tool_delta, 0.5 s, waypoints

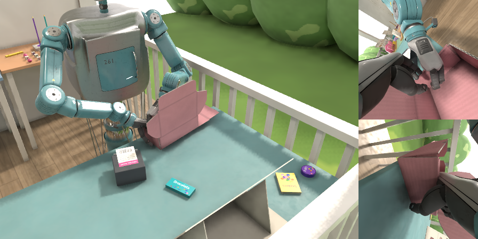R -131 845 1104, 43 76 -49, 76 -2 64, 22, tips 15 29 124, 21 66 125, 4 66 125. L -112 778 1118, 11 98 -19, 76 4 65, 28, tips 15 -27 125, 21 -74 127, 4 -67 126. Base. Camera 1628, -1 55 84, 100 2 0

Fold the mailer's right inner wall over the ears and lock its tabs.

R503497507501498499500t500500500i500499500 L502504511497501500484t500500500i500511498m500500499 B500500500
